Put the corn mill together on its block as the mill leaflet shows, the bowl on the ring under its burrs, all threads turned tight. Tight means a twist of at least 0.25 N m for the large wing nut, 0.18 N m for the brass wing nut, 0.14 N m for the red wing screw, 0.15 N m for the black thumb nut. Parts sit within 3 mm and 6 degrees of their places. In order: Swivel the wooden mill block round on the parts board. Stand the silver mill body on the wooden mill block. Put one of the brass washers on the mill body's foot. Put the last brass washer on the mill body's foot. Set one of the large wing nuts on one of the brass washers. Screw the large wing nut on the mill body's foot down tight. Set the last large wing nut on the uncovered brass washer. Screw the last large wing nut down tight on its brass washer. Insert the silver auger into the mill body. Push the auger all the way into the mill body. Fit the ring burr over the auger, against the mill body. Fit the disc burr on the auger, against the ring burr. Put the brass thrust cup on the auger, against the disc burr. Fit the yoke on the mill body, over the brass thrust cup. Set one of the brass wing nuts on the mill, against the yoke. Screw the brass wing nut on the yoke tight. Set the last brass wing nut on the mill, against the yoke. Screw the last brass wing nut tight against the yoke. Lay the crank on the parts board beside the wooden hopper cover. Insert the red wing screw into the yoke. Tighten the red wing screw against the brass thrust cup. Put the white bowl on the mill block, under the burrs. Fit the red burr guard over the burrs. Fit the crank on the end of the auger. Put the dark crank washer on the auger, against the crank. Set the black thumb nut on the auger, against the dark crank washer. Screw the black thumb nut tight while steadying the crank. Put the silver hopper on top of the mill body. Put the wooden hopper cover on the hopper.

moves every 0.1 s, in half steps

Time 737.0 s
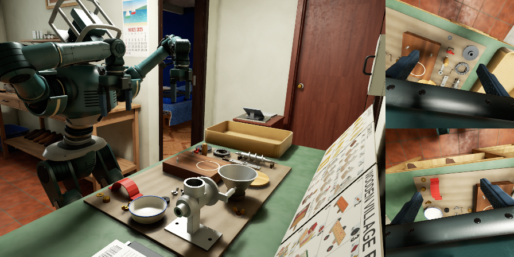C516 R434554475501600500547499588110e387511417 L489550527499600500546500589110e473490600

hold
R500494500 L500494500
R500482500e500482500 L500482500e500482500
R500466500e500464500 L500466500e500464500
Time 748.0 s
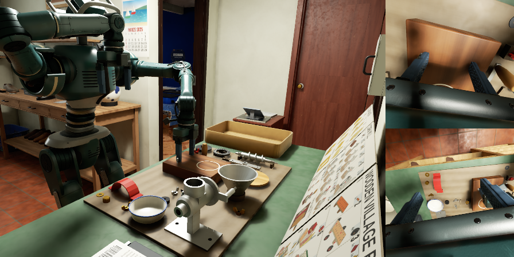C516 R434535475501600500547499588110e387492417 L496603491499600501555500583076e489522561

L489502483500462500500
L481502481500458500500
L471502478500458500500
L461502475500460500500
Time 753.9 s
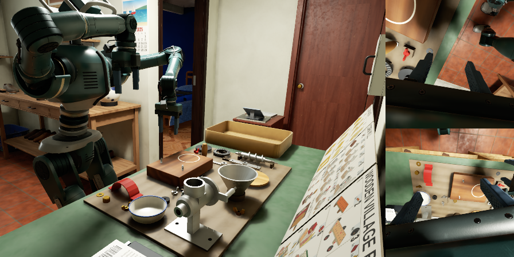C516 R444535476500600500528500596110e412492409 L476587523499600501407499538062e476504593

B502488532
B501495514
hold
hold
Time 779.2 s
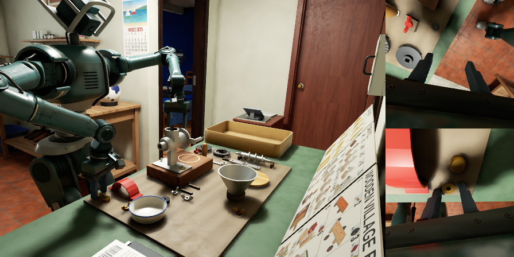C516 R427613439488599506465501406034e386524389 L484587539499600501405499530062e469504607

hold
R500506500500500500497
hold
R500506500500500500497
hold
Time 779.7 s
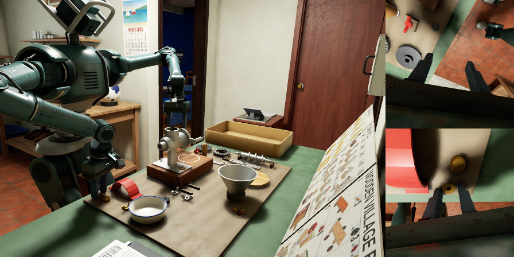C516 R427613439488599506465501406030e386524389 L484587539499600501405499530062e469504607

R498506499502500501497
hold
R498506499499500502497
hold
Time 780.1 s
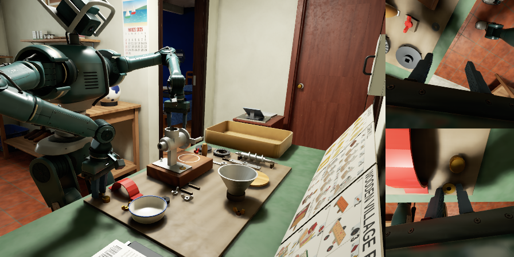C516 R427613439488599506465501406024e386524389 L484587539499600501405499530062e469504607

R499506502502500501497
hold
R500506500500500500497
hold
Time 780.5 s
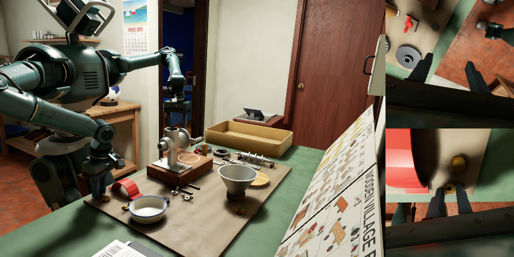C516 R427613439488599506465502406023e386524389 L484587539499600501405499530062e469504607

hold
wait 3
R498498499
R498484499
R500470500
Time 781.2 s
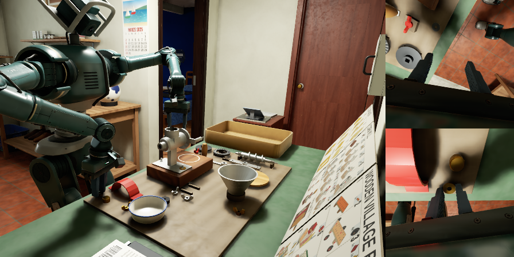C516 R427611439488599506465501406023e385524389 L484587539499600501405499530062e469504607

R500464500
R500472500
hold
hold
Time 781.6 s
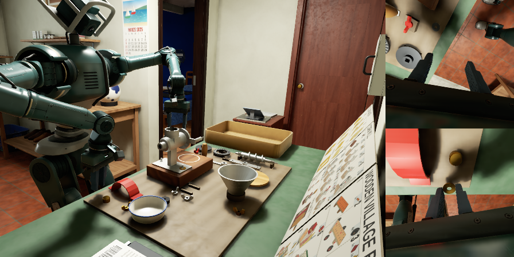C516 R427606439488599506465501406023e382523389 L484587539499600501405499530062e468504607

hold
R507484508501486498500
R514468516501468494500
R523470525503452490500
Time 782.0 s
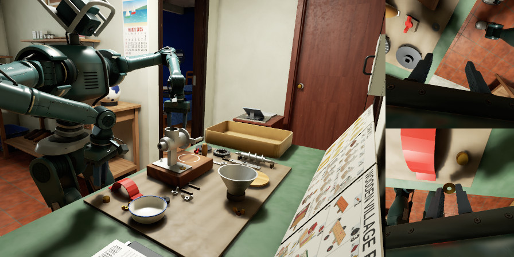C516 R429602441490599505479503402023e383522389 L484587539499600501405499530062e469504607

R525484529503444490500e535490502
R527492530502438488500e539490507
R527492530502436488500e535490507
R526492532501438489500
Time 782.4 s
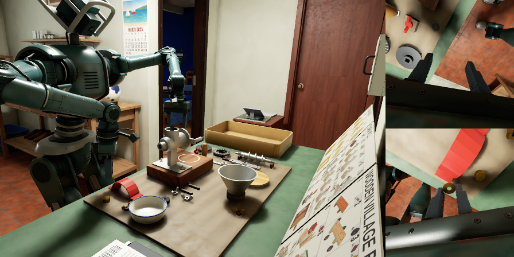C516 R434601446496600503519504402023e390520390 L484587539499600501405499530062e469504607

R527492530499438488500
R526492532498438487500
R526490532497438489500
R526490532496438491500
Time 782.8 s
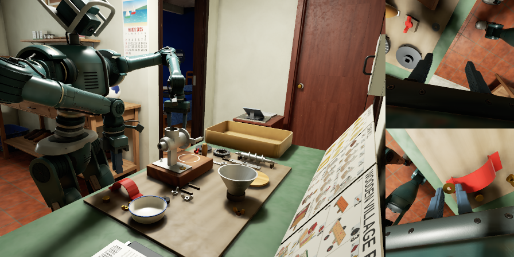C516 R440598453504600501564498423023e399519392 L484587539499600501405499530062e469504607

R529492531494438490500e545484517
R527492530494438490500
R527490530494438490500
R527490530491438491500
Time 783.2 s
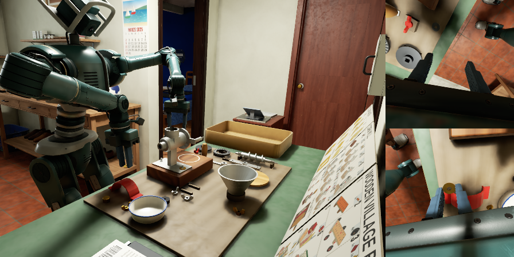C516 R444597459511599500588490454023e407517396 L484587539499600501405499530062e469504607

R527490530489438490500
R529490531489438492500
R529492531489440492500e543482529
R529492531487438491500
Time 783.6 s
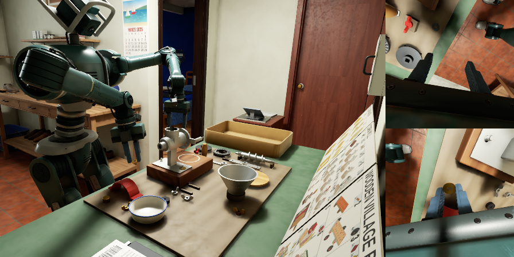C516 R451595466519598498598481503023e416514400 L484587539499600501405499530062e469504607

R526490532484438492500
R524490531483440493500
R527490530483440493500
R527492530481440493500
